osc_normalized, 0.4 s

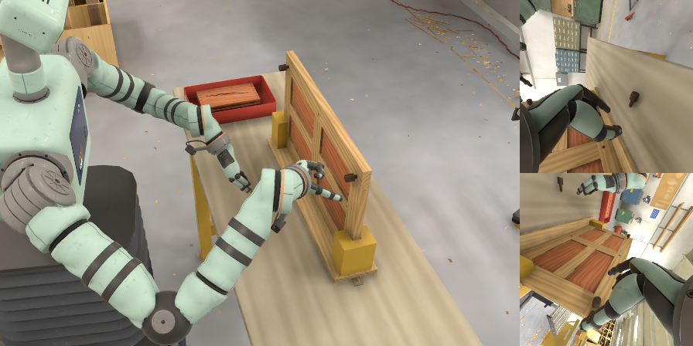R 591 -162 288, 85 12 -51, -14 99 1, 61, tips 12 -10 103, 13 89 104, 6 37 62. L 447 78 77, 56 8 -82, -15 99 0, 17, tips 13 -18 104, 13 -60 105, 5 -37 62. Base. Camera 335 -989 1075, 10 74 -67, 99 -14 0

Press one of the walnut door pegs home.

[0.001, -0.004, 0.002, 0.000, 0.000, 0.000, -0.51, 0.000, 0.000, 0.000, 0.000, 0.000, 0.000, 0.000, 0.000, 0.000, -0.085, -0.201, -0.181, 0.000, 0.000, 0.000, 0.57, 0.000, 0.000, 0.000, 0.000, 0.000, 0.000, 0.000, 0.000, 0.000, 0.000, 0.000, 0.000]
